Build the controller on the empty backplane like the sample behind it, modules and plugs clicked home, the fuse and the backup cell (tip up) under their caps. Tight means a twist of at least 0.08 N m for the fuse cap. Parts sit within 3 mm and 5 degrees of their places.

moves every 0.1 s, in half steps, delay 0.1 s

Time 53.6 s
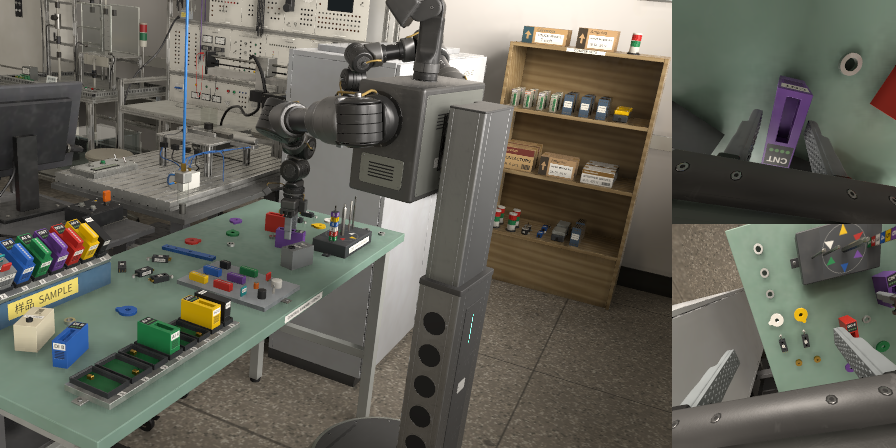C519 R521618820500600500455500411110e579531823 L481683758500600500522500598050e469583707

hold
hold
hold
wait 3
L499472498
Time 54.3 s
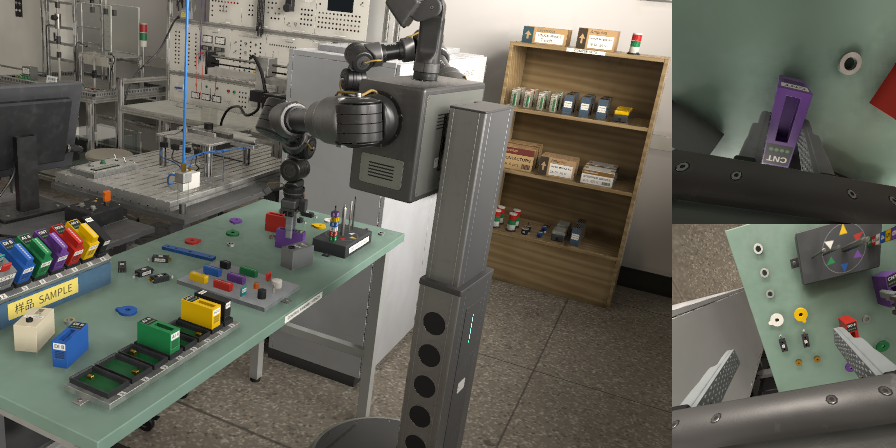C519 R521618820500600500455500411110e579531823 L481683758500600500522500598032e469583707

L499440498
L498406495501496502500
L496394482500492500500
L485404450500476500500e439434455
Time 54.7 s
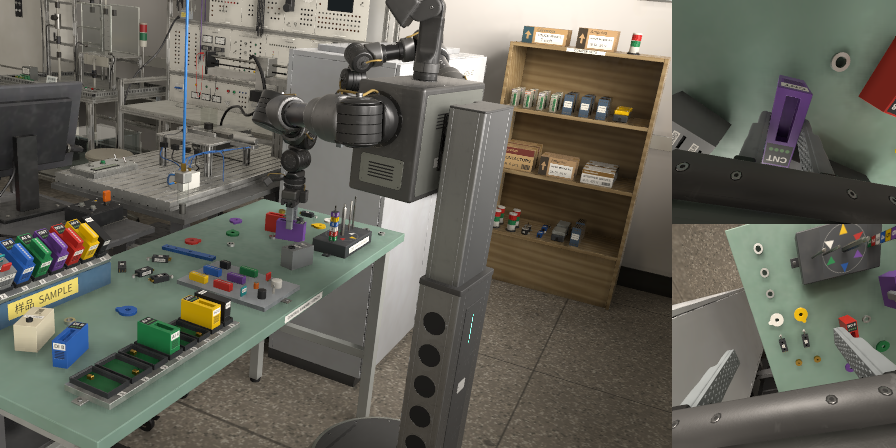C519 R521618820500600500455500411110e579531823 L481673758500600500521500598032e465576706

Re500498500 L472428412499458498500e420440433
Re500498500 L463460381499444498500e409456413
Re500498500 L458480365499438498500e410476400
L458494359497434499500e416496393
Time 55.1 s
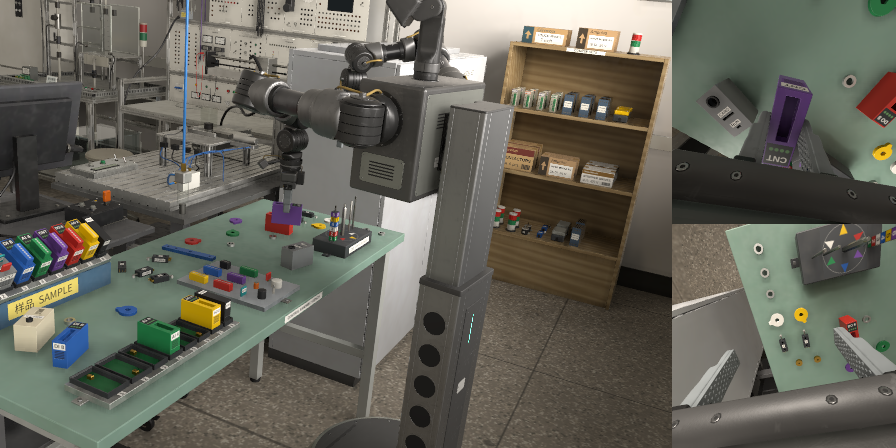C519 R521618820500600500455500411110e579531823 L476658744500600501497499600032e451564694

L458498359497434499500e424500387
L459502363499434498500e437488388
L458502361500434500500e443484381
L460498360500434500500e452488377
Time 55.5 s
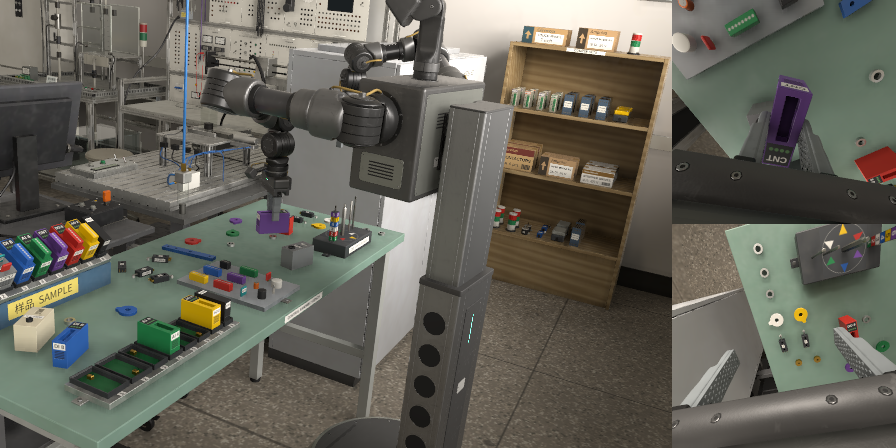C519 R521618820500600500455500411110e579531823 L469657719500600500458500591032e435562672

L459500358497432499500e456498364
L458500361497434499500e466502360
L459502363499434498500e478500352
L459500363500436500500
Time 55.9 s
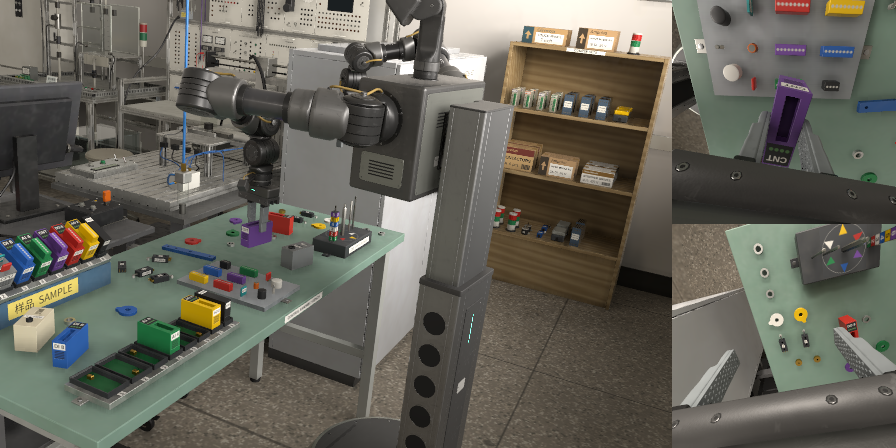C519 R521618820500600500455500411110e579531823 L459657688500600500418500558032e426561645

L459498363500434500500
L459500363498436501500
L459500363498434501500
L460498365500436500500
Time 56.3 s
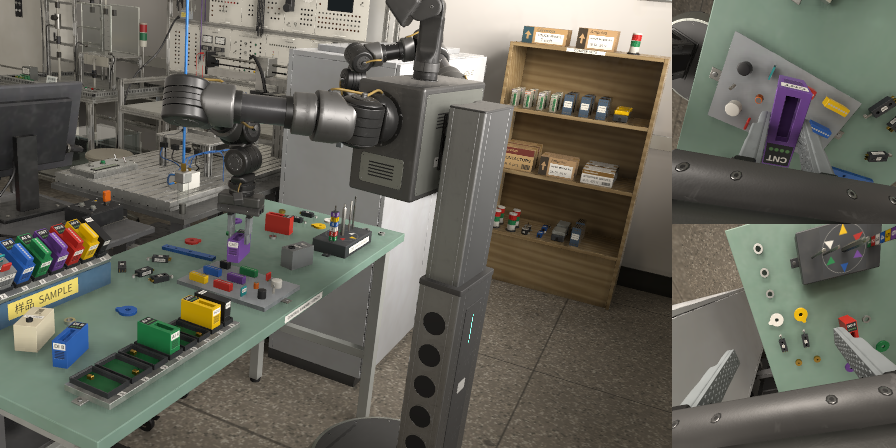C519 R521618820500600500455500411110e579531823 L451657661500600501401500515032e426562612

L460498365500436500500
L458500365500436500500
L459500363498434501500
L458498365498434501500
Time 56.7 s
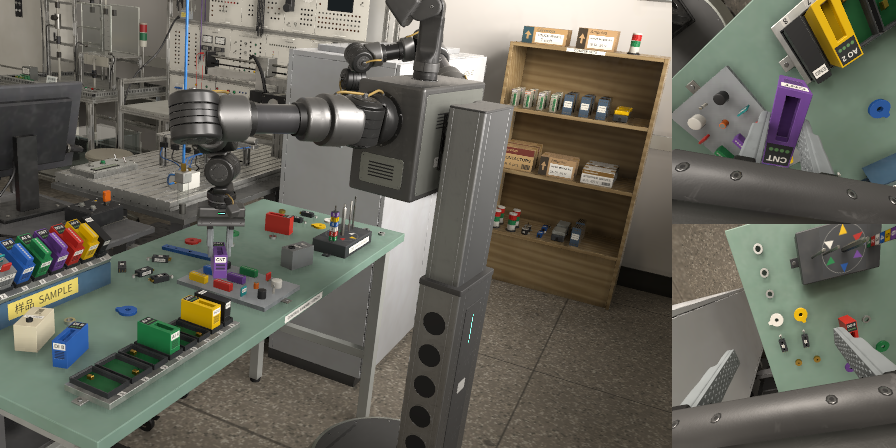C519 R521618820500600500455500411110e579531823 L443657637500600501403500476032e439564578

L458498365498434501500
L458500365500436500500
L461504366500438500500
L465510380500442500500
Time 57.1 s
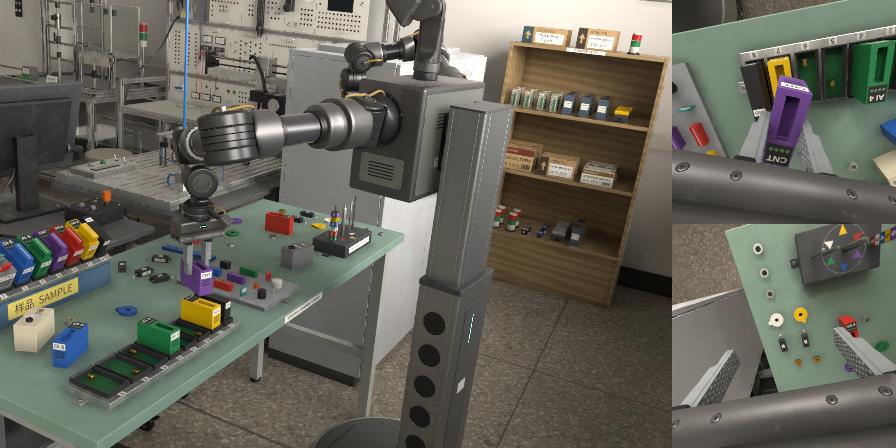C519 R521618820500600500455500411110e579531823 L434657606500600500428500431032e459568555

L470520402498452501500
L480542441498472501500
L490562478
L496570500
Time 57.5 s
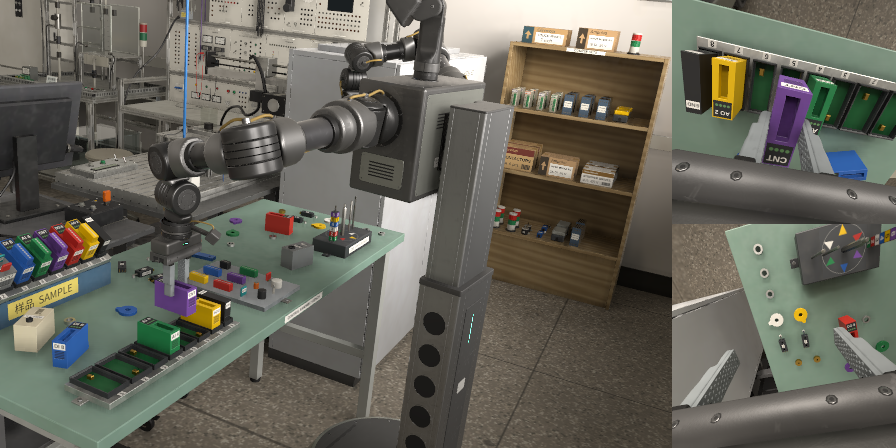C519 R521618820500600500455500411110e579531823 L428662586500600501454501411032e469570548

L499562503
L501536502
hold
hold
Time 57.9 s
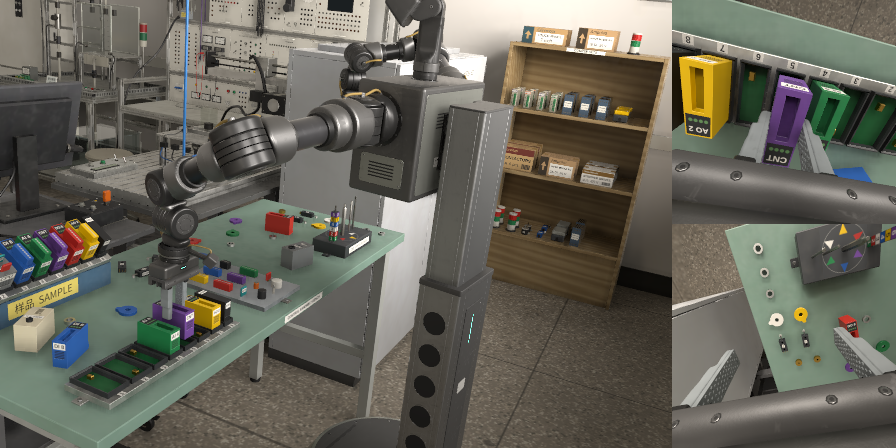C519 R521618820500600500455500411110e579531823 L427674586500600500454500411032e465570551

L501498502
hold
L501506502
L500514500
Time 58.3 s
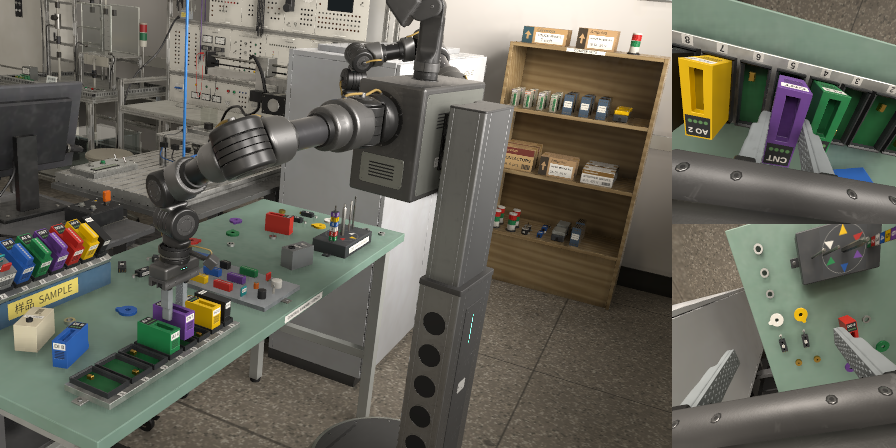C519 R521618820500600500455500411110e579531823 L428674586500600500454500411032e464570551

L500520500
L500522500
L501522502
L500520500
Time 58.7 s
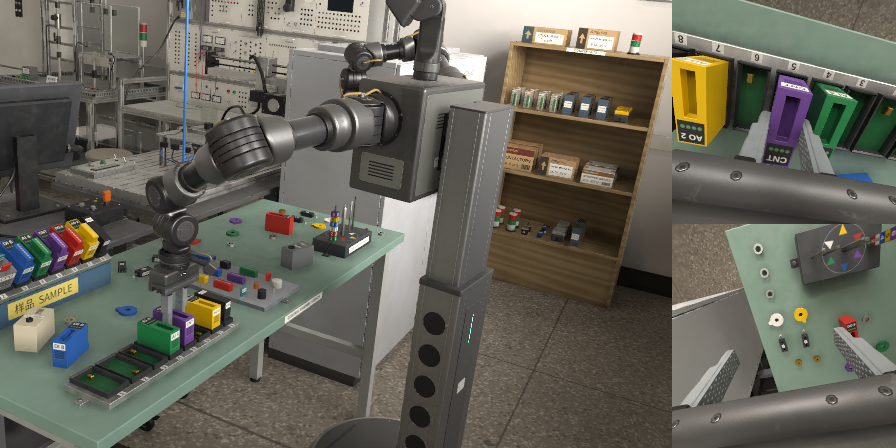C519 R521618820500600500455500411110e579531823 L428678586500600500454500411032e463570553

L500524500
L500530500
L500530500
L500524500
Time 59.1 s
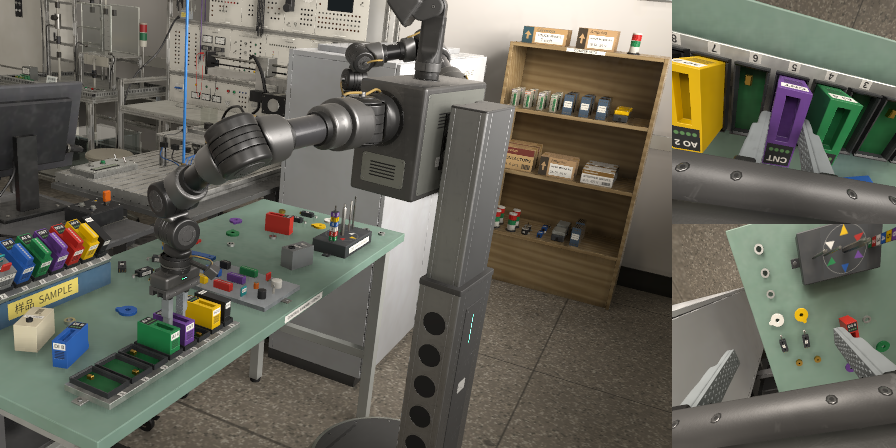C519 R522618820500600500455500411110e579531823 L428680586499600500454499411032e461570554

hold
hold
L500518500
L500512500
L500504500
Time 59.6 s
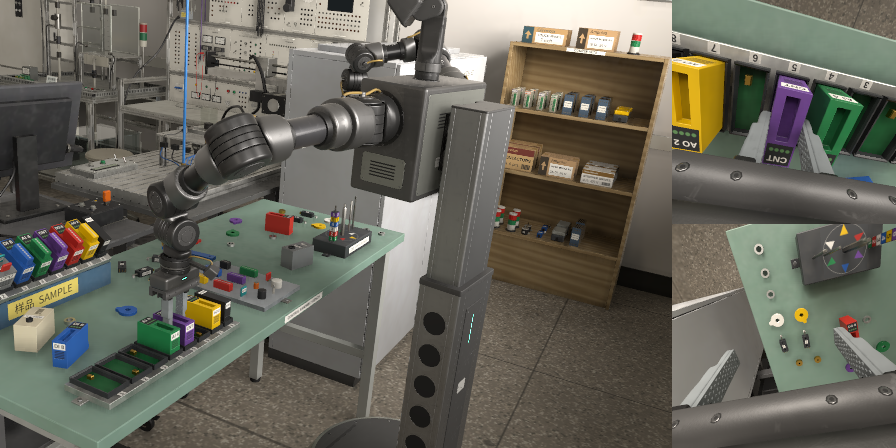C519 R522618820500600500455500411110e579531823 L428680586499600500454500411032e461571554

L500498500
hold
hold
hold
R478520490500498500460 L498498501500500500510
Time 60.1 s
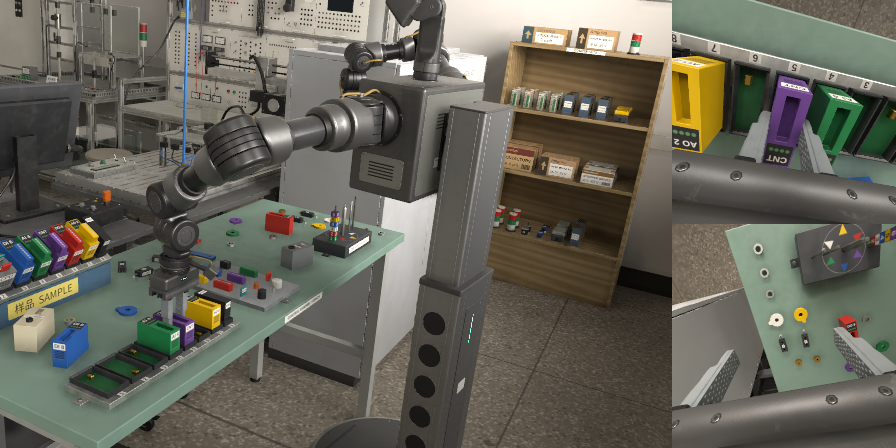C519 R521618820500600500455500411110e579531823 L428680586499600500454500411032e462571553

R454542479500496500460 L498500501500500500507
R431566467500496500460
R418576462500494500500 L500496500
R411582456501494502470 L502478499
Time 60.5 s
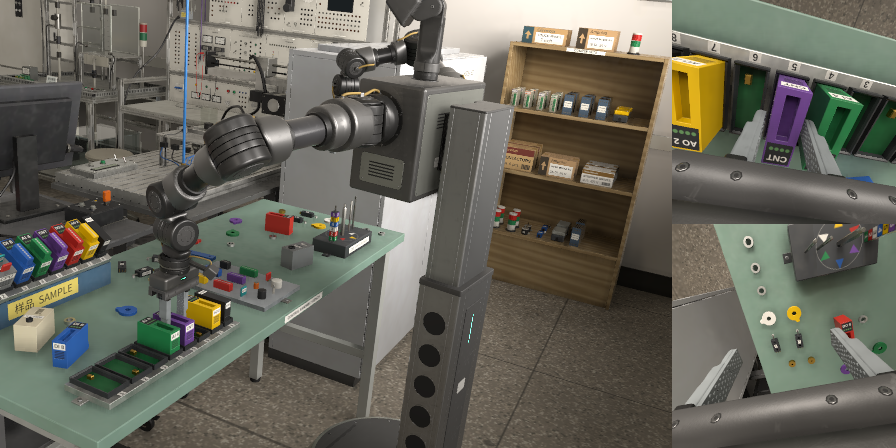C519 R513625816501600500456500410096e570534823 L427680586499600500454500411039e462570554

R411582456501494502500 L502458504
R413582455501494502500 L497440523
R411582456499492503500e401556458 L493430549
R409582457499492503500e404556451 L486428578
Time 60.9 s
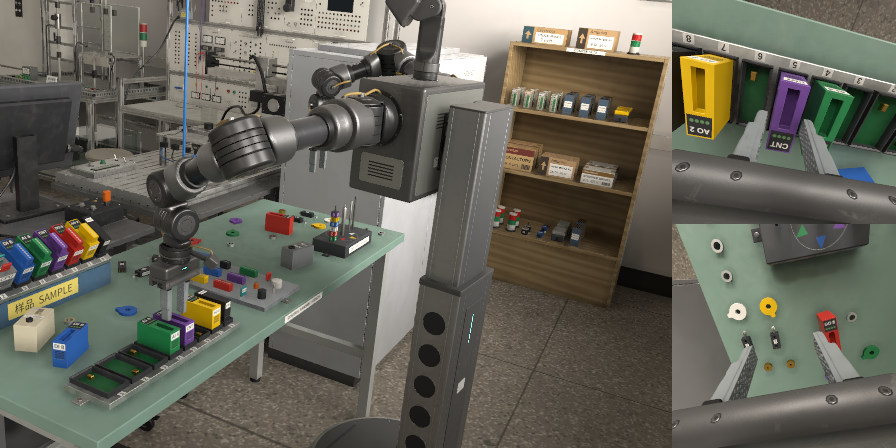C519 R495642808501600500460501408066e549545818 L427672587499600501454500411039e464570551

R410584459501494502500e408562445 L484428599
R418584462501494502500e418564442 L483432610
R428580466e433576447 L484434612
R446570476501496502500e453576457 L485434614
